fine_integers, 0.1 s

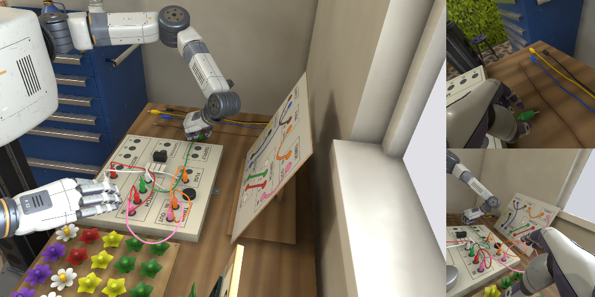R 463 -207 187, 4 56 -83, 67 60 44, 96, tips 15 -12 123, 21 106 124, 4 106 125, -13 107 122, -28 104 102. L 478 312 27, -1 36 -93, 100 4 0, 13, tips 15 -27 125, 15 -67 126, 6 -43 74, -10 -40 66, -21 -39 59. Base. Camera 850 -546 661, -26 76 -60, 94 34 2
46340,-20733,18733,-10371,-26500,-8420,9600,1494,-1206,12305,2110,10569,12423,397,10636,12531,-1253,10673,12161,-2810,10440,10221,47834,31153,2704,-19828,-20581,-3657,1335,1509,-2683,12450,1496,-6718,12569,631,-4319,7416,-987,-4038,6625,-2099,-3919,5934,0,0,0

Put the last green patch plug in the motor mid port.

46333,-20719,18738,-10370,-26495,-8421,9600,1492,-1200,12307,2112,10562,12425,393,10631,12533,-1256,10666,12164,-2811,10436,10223,47770,31228,2186,-19850,-20594,-3666,603,1509,-3183,12450,1596,-6118,12569,619,-4341,7366,-992,-4076,6606,-2160,-3892,5941,1,-5,1
